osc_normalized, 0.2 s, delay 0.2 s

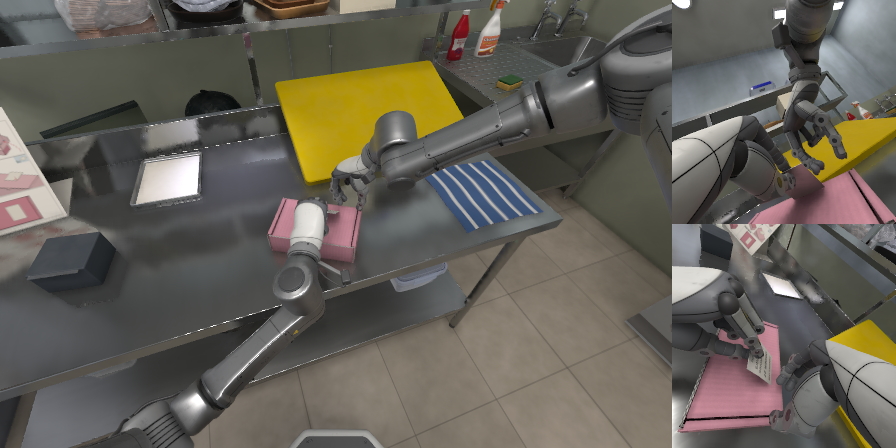R 665 -36 953, -6 -8 -99, 62 78 -10, 36, tips 14 25 134, 26 77 136, 7 77 135, -11 43 72. L 625 30 968, 81 -13 -57, -58 -3 -81, 0, tips 17 -40 133, 19 -52 134, 7 -48 68, -11 -47 60. Base. Head 0 49. Camera 134 -1 1479, 66 0 -75, 0 -100 0

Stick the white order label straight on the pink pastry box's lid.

[-0.041, 0.070, -0.033, 0.000, 0.000, 0.000, 0.30, 0.000, 0.000, 0.000, 0.000, 0.000, 0.000, 0.000, 0.000, 0.000, 0.000, 0.000, 0.000, -0.028, 0.010, -0.058, 0.016, 0.076, -0.002, 1.00, 0.000, 0.000, 0.000, 0.000, 0.000, 0.000, 0.000, 0.000, 0.000, 0.000, 0.000, 0.000, 0.000, 0.000, 0.000, 0.000, 0.000]
